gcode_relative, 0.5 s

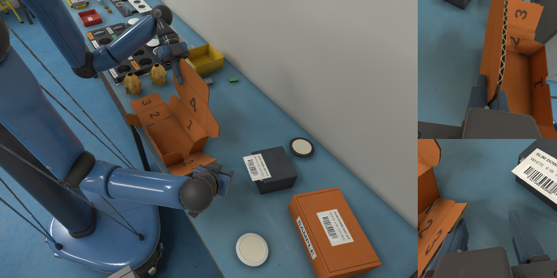R 488 -268 884, 44 60 -67, 81 -59 0, 56. L 447 62 983, 14 -74 -66, -96 -25 8, 7. Base. Camera 344 -687 1578, 16 61 -77, 97 -25 0

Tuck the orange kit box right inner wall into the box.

T2 G91 G1 X-15.5 Y-3.8 Z2.3 A0.0 B0.0 C0.0 S1.1
